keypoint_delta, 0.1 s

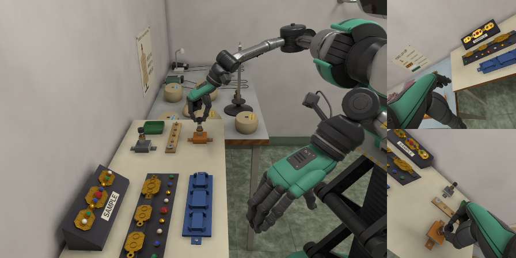R -1 478 978, 1 100 0, -100 1 -2, 6, tips 16 32 124, 16 61 126, 7 45 62, -10 43 56, -22 42 50. L 143 395 417, 0 100 0, 97 0 24, 96, tips 15 12 123, 21 -106 124, 4 -106 125, -12 -107 122, -28 -104 102. Base. Camera 1388, -2 47 88, 100 5 0

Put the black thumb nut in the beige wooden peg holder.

R499491501494501499506501501t503514495i502485495m500500500r500499501l500500500 L500500500 B500500500
